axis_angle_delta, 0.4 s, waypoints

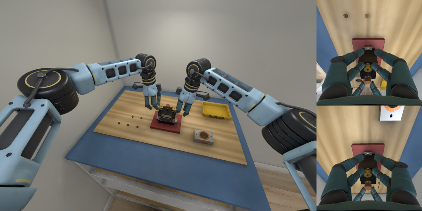R 559 -38 985, 1 16 -99, -100 9 0, 21, tips 19 -19 131, 19 19 131, -19 13 129, -19 -18 131. L 579 98 984, -2 -16 -99, 100 -9 0, 21, tips 19 19 131, 19 -19 131, -19 -19 131, -19 13 129. Base. Camera 138 13 1385, 74 11 -67, 15 -99 0

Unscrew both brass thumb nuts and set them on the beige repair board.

right position: -0.4 1.5 0.0; rotation: -0.98 0.19 0.10 1.7; gripper: 2.2; thumb: 0.0 0.1 0.0; index: 0.0 0.0 0.0; middle: 0.0 0.5 0.2; ring: 0.0 0.0 0.0
left position: 0.5 -1.5 -0.1; rotation: 0.73 -0.67 -0.15 0.3; gripper: 2.2; thumb: 0.0 0.0 0.0; index: 0.0 0.0 0.0; middle: 0.0 0.0 0.0; ring: 0.0 0.5 0.2
base: 0.0 0.0 0.0
